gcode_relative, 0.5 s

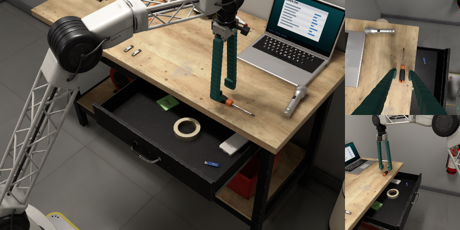R 919 -305 224, 0 0 -100, -100 0 0, 62. Camera -112 -1041 1383, 50 49 -72, 66 -75 -5

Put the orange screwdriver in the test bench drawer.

G91 G1 X-1.6 Y3.2 Z-38.0 A0.1 B0.2 C2.4 S21.7
